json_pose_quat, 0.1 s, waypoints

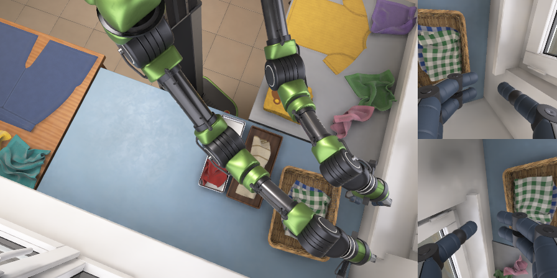R 882 -190 420, 44 21 -87, -81 -34 -49, 26, tips 0 -22 145, 12 21 147, -12 21 146. L 823 -45 427, 47 12 -88, 81 34 48, 26, tips 0 22 145, 12 -21 146, -12 -21 146. Base. Camera 481 -396 1268, -16 17 -97, 71 70 1
{"right": {"position": [0.882, -0.190, 0.420], "rotation": [0.214, -0.808, 0.533, -0.130], "gripper": 0.026, "thumb": [0.000, -0.022, 0.145], "index": [0.012, 0.021, 0.147], "middle": [-0.012, 0.021, 0.146]}, "left": {"position": [0.823, -0.045, 0.427], "rotation": [0.165, 0.543, 0.802, 0.187], "gripper": 0.026, "thumb": [0.000, 0.022, 0.145], "index": [0.012, -0.021, 0.146], "middle": [-0.012, -0.021, 0.146]}, "base": [0.000, 0.000, 0.000]}

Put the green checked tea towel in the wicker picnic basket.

{"right": {"position": [0.879, -0.191, 0.421], "rotation": [0.215, -0.807, 0.533, -0.133], "thumb": [0.000, -0.023, 0.145], "index": [0.012, 0.022, 0.147]}, "left": {"position": [0.820, -0.045, 0.427], "rotation": [0.166, 0.543, 0.801, 0.189], "gripper": 0.027, "thumb": [0.000, 0.023, 0.146], "index": [0.012, -0.022, 0.146], "middle": [-0.012, -0.022, 0.146]}}
